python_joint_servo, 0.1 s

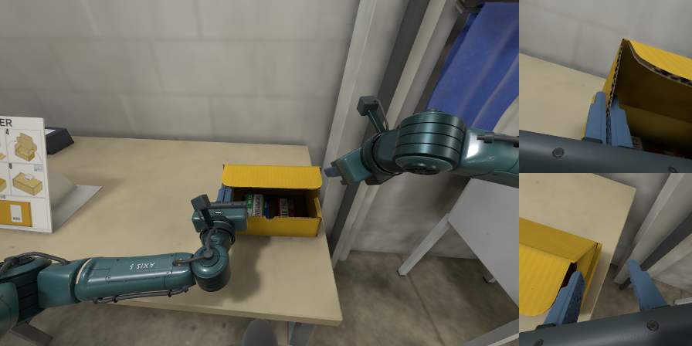R joints 91 58 -82 130 53 -76 45, 492 -180 204, 73 11 -67, 39 -88 28, 51. L joints 51 33 -85 119 -38 -85 92, 512 83 123, 100 0 1, 0 -100 5, 2. Torso joints 325. Base. Head 0 37. Camera 116 0 467, 80 0 -60, 0 -100 0
right.servo_j([1.596, 1.009, -1.433, 2.270, 0.926, -1.324, 0.791])
right.gripper.move(0.051)
left.servo_j([0.882, 0.570, -1.492, 2.077, -0.657, -1.483, 1.608])
left.gripper.move(0.002)
torso.move(0.325)
base.move(0.000, 0.000, 0.000)
head.move(0.002, 0.647)

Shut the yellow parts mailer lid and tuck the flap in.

right.servo_j([1.667, 0.952, -1.398, 2.128, 1.245, -1.319, 0.457])
right.gripper.move(0.053)
left.servo_j([0.880, 0.570, -1.490, 2.076, -0.655, -1.483, 1.614])
left.gripper.move(0.000)
